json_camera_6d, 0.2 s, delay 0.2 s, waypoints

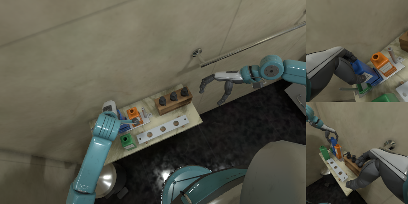R 231 -24 727, -37 76 54, -75 -58 32, 67, tips 15 6 124, 21 88 125, 4 88 125. L -152 61 762, 6 40 91, 39 83 -39, 40, tips 15 -18 124, 21 -73 125, 4 -74 126. Base. Camera 859, -7 -40 -92
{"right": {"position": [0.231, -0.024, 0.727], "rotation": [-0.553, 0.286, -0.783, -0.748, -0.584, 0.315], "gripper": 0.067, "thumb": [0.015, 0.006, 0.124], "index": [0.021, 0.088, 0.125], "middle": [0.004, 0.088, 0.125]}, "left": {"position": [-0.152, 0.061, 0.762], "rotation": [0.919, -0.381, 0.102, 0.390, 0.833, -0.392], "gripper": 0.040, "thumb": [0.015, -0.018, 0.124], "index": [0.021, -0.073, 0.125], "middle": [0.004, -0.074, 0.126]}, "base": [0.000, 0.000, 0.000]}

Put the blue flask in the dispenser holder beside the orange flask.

{"right": {"position": [0.232, -0.023, 0.727], "rotation": [-0.553, 0.286, -0.783, -0.748, -0.584, 0.315], "gripper": 0.066, "thumb": [0.015, 0.006, 0.125], "index": [0.021, 0.087, 0.126], "middle": [0.004, 0.087, 0.125]}, "left": {"position": [-0.151, 0.062, 0.768], "rotation": [0.920, -0.376, 0.114, 0.389, 0.834, -0.392], "gripper": 0.026, "thumb": [0.017, -0.041, 0.119], "index": [0.020, -0.059, 0.122], "middle": [0.005, -0.065, 0.123]}, "base": [0.000, 0.001, 0.000]}
